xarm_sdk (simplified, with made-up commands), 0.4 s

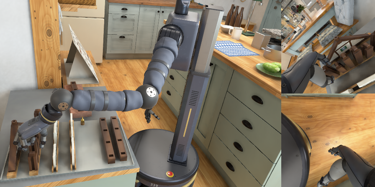R 121 -309 288, -65 17 -74, 69 -29 -67, 96, tips 15 -12 123, 21 106 124, 4 106 125, -13 107 122, -28 104 102. L 441 747 794, 0 0 -100, -88 -47 0, 38, tips 15 -21 124, 24 -73 126, 7 -73 125, -10 -40 66, -21 -39 60. Base. Camera -10 1325 1413, 14 -87 -48, -97 -22 12
right.set_servo_cartesian([121.4, -309.4, 288.2, -138.2, 4.3, 70.9])
right.set_gripper_position(850)
right.move_thumb(14.9, -12.0, 123.1)
right.move_index(21.1, 105.7, 124.2)
right.move_middle(4.0, 106.3, 125.3)
right.move_ring(-12.5, 106.7, 121.6)
right.move_little(-28.2, 104.4, 102.2)
left.set_servo_cartesian([440.5, 747.5, 794.3, -179.9, -0.3, -61.8])
left.set_gripper_position(332)
left.move_thumb(15.0, -20.5, 124.4)
left.move_index(23.9, -73.0, 125.6)
left.move_middle(6.5, -73.1, 125.2)
left.move_ring(-9.8, -40.0, 65.9)
left.move_little(-21.5, -38.7, 59.9)
base.move(0.0, 0.0, 0.0)

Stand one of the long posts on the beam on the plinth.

right.set_servo_cartesian([121.2, -309.4, 288.2, -138.1, 4.3, 70.9])
left.set_servo_cartesian([440.3, 747.8, 776.5, -179.9, 0.1, -61.7])
left.set_gripper_position(192)
left.move_thumb(15.0, -29.5, 124.0)
left.move_index(23.5, -62.8, 125.2)
left.move_middle(6.6, -64.8, 124.9)
left.move_ring(-9.9, -40.0, 65.4)
left.move_little(-21.5, -38.7, 58.9)
